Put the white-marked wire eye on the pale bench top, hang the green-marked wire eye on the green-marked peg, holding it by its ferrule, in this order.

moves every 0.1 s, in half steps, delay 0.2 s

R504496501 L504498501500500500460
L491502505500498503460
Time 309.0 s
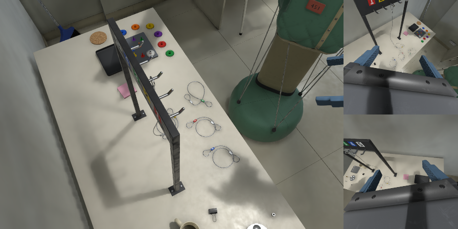C563 R459623470445558440425498566110e521647612 L580627335428560534544503590110e704687320

L471510510501492508460
L442520519501486514500
L420530527502482520500
L399538533504478524460
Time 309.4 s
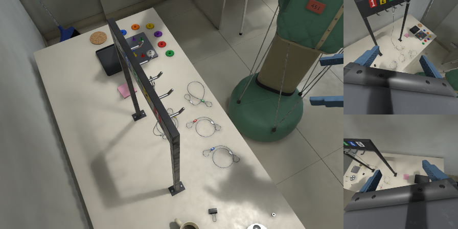C563 R459623470445558440425498566110e521647612 L574629337423557530539505592102e702690320

L392542535505476528460
L392540532505474528470e439564520
L394542534505476528500e429570526
L392542535504476527500
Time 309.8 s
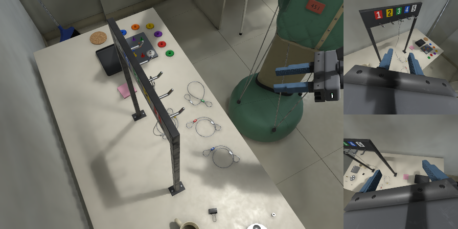C563 R459623470445558440425498566110e520647612 L552638343411541518523507597032e692701323

L392542535504476527500
L394542534505476528500
L392544535505478528500
L392546535505478528500
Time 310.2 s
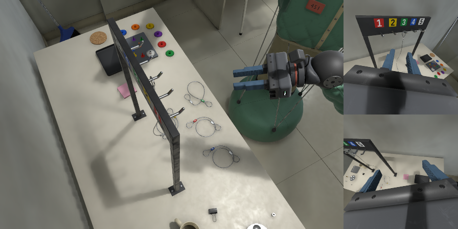C563 R459623470445558440425498566110e521646612 L526648351402521502503506600032e677714330

L397544533504478527500
L403540531504480524500
L417532527503484521500
L438526521503486518500
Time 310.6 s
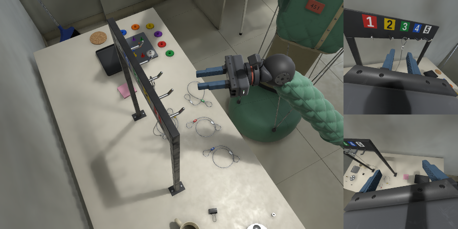C563 R459623470445558440425498566110e520646612 L507656357401507490491503600032e658731344

L459518515503490513500
L480508509501494508500
L495500503
hold
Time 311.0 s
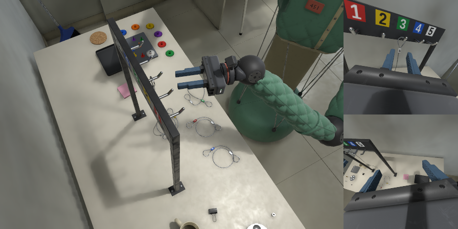C563 R459623470445558440425498566110e520646612 L497661360401498484484500599032e648741355

hold
hold
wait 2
L507494501
hold
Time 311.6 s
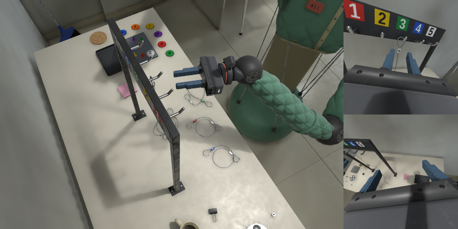C563 R459623470445558440425498566110e520646612 L496661360401497483483500599032e648742356

L506494499
hold
hold
L476506498500500500496
L448514493
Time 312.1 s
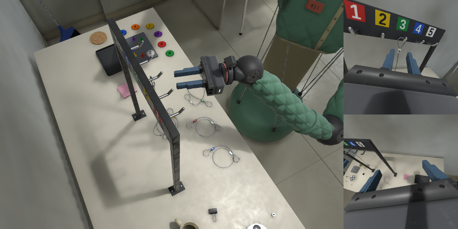C563 R459623470445558440425498566110e520646612 L497661360401497483483500599032e648742355

L432520490
L440518491
R504496501 L454514493
L471506497
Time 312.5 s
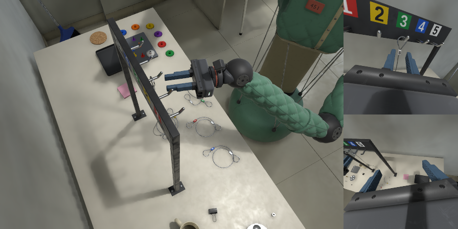C563 R459623470445558440425498566110e520646612 L484665358401497483483500599028e641740359

L486500498
hold
L502498501
L502498501500500500472
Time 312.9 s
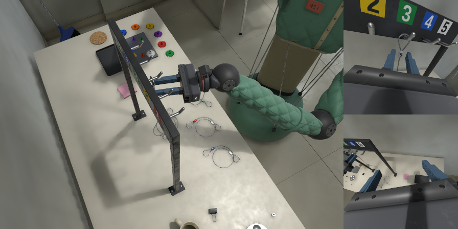C563 R459623470445558440425498566110e520646612 L480666357401497483483500599028e638739360

hold
hold
hold
hold
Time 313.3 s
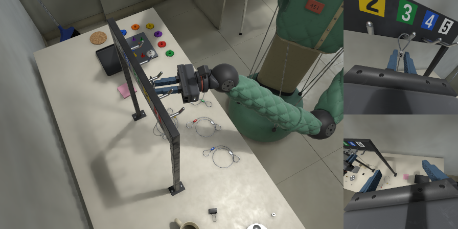C563 R459623470445558440425498566110e520646612 L479666357401497483483500599010e638739360

hold
L512488505
L521478509e501490493
L530474514
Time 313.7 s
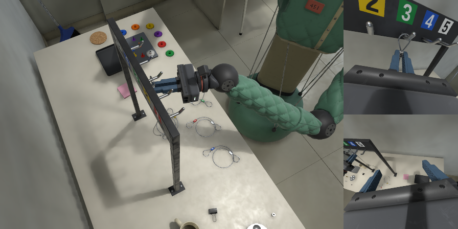C563 R459623470445558440425498566110e520646612 L480666357401497483483500599010e638739360

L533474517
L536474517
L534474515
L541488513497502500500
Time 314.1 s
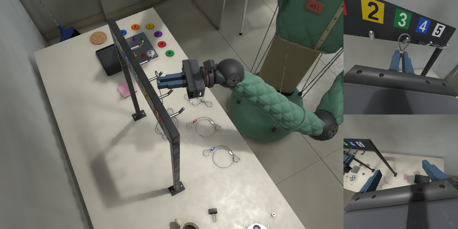C563 R459623470445558440425498566110e520646612 L486661360401497483483500599010e640739359

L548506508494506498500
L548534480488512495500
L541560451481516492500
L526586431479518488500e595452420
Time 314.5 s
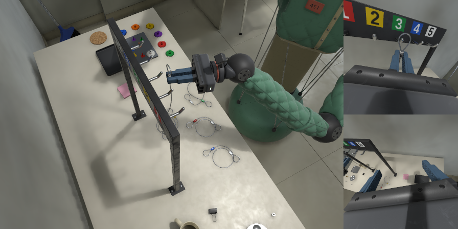C563 R459623470445558440425498566110e520646612 L493661362401498486486503599010e649740353

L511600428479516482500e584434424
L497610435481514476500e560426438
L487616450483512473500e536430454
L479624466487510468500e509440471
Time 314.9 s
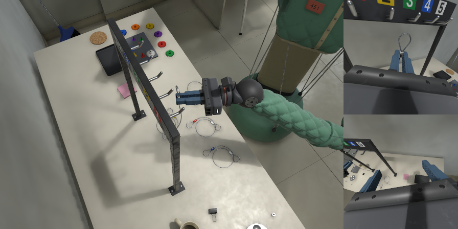C563 R459623470445558440425498566110e520646612 L496683347400509497499519598010e666729339

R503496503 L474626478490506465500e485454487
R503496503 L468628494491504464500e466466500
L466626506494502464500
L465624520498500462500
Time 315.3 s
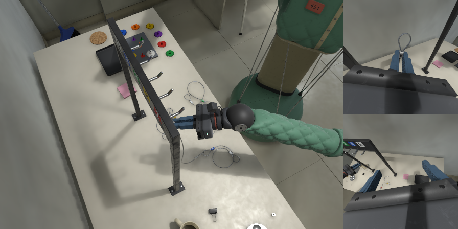C563 R459623470445558440425498566110e521646612 L491709342405531501510526596010e666720335

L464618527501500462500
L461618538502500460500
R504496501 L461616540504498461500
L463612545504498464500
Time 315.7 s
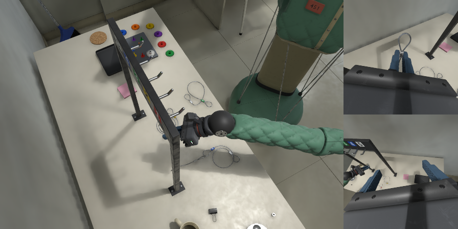C563 R459623470445558440425498566110e521647612 L483732346415552502516523596010e654718340

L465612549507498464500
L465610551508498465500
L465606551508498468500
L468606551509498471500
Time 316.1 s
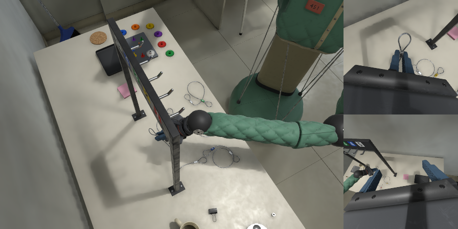C563 R459623470445558440425498566110e521646612 L475756355431572504520515597010e638719350

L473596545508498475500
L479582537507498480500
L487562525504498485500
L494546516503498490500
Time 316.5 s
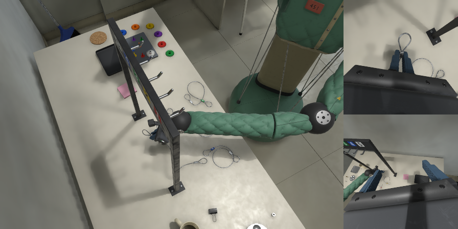C563 R459623470445558440425498566110e520646612 L468778365447584508521504598010e623722364

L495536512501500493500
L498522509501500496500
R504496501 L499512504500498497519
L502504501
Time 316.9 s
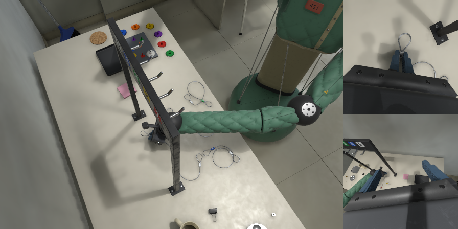C563 R459623470445558440425498566110e520646612 L466789368453588510521500598010e618724370

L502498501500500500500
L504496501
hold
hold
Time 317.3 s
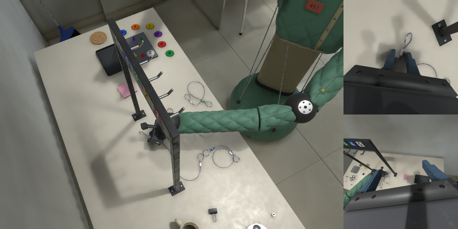C563 R459623470445558440425498566110e520646612 L465790368454588510520500598029e617724371

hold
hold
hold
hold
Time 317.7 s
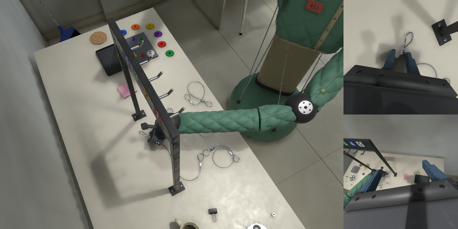C563 R459623470445558440425498566110e520646612 L465790368454588510520500598029e617724371

hold
hold
L506478502496508502500
L510462506492516504500
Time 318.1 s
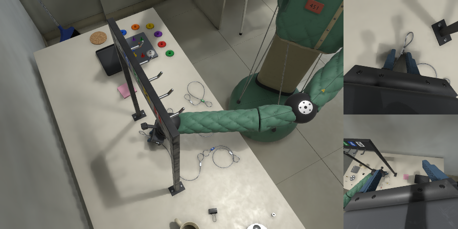C563 R459623470445558440425498566110e520646612 L465790368454588510520500598029e617724371

L519448511484532507500
L529450519478544510500
L538452524474550512500
L541462529473552511500
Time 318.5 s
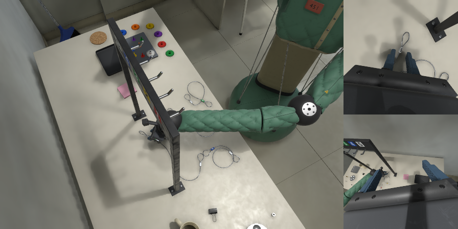C563 R459623470445558440425498566110e520646612 L469782370452587510539512591029e622721364

L544466532471552513500
L547470534471554513491
L551474535471552510500
L551478535471552510500
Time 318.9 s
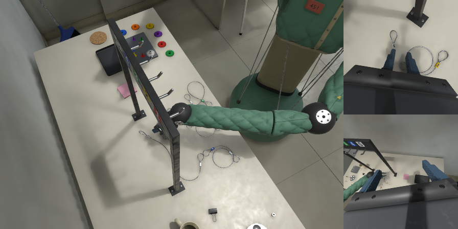C563 R459623470445558440425498566110e520646612 L477775376448585511567533567029e632719354

L555480538471552510500
L556484539471550510500
L558484540471552510500
L558486540471552510500
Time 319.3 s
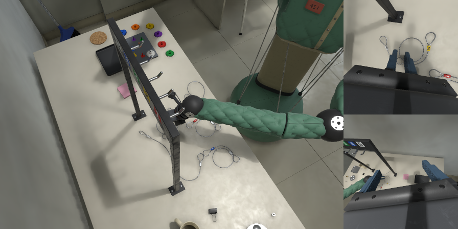C563 R459623470445558440425498566110e520646612 L488771384446583512582549530020e640715347

L558488540471552510500
L558490540471552510500
L556492539471550510500
L558494540470552511500
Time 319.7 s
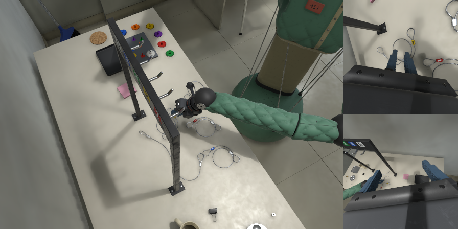C563 R459623470445558440425498566110e520646612 L498770391445582514582556494020e648711341

L556496542471552510500
L556498539471552510500
L551498535471550510500
L551502535471550510500
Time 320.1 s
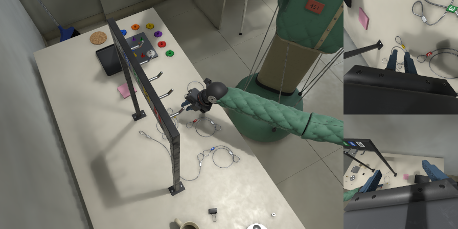C563 R459623470445558440425498566110e520646612 L510769400444581517565556448020e654705336

L550502534471552510500
L548502533471550510500
L546506533471552510500
L541506529473552511500
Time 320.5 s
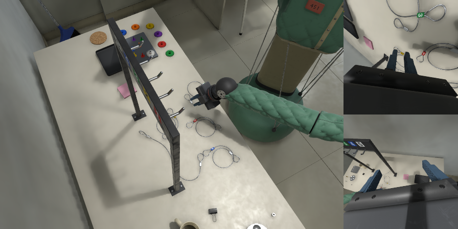C563 R459623470445558440425498566110e520646612 L519770406445581520541547422020e657699333

L536508525473552511500
L535508524473552511500
L530510520473552511500
L526512516474552512500
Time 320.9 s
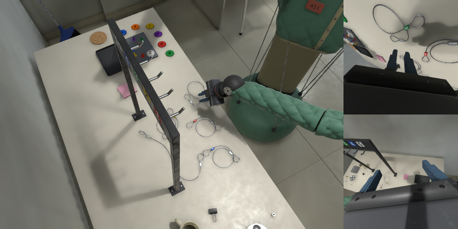C563 R459623470445558440425498566110e520646612 L527772412446581523505531405020e657692332

L521514515474552512500e475458508
L517514511474552512500
L510512506478544510500
L507508504484534507500
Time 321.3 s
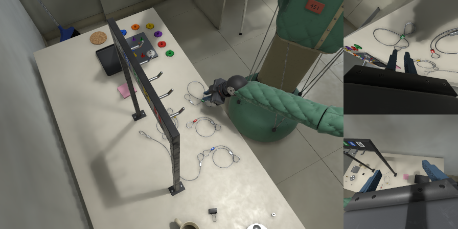C563 R459623470445558440425498566110e520646612 L531776415449581528463509407020e655683332

L504504501491520505500
hold
hold
L503496503
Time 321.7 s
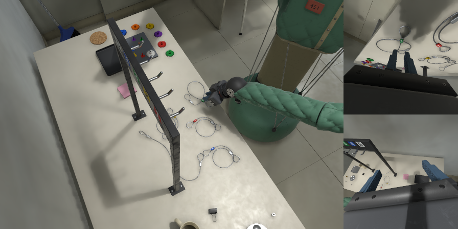C563 R459623470445558440425498566110e520646612 L532777415451582530449500414020e653679333

hold
hold
L502498504
hold
hold
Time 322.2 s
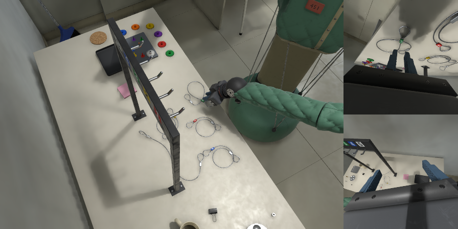C563 R459623470445558440425498566110e520646612 L532777416451582530449500414020e653679333

hold
L494512508500502500500
L486528514500504500500
L484538516
L489538509497502500500
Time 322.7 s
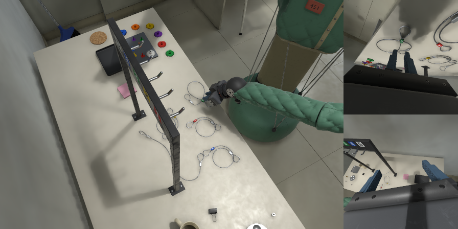C563 R459623470445558440425498566110e520646612 L531779416451582530448501414020e650681334

L496534505
L499526504
L500516503
L503510503
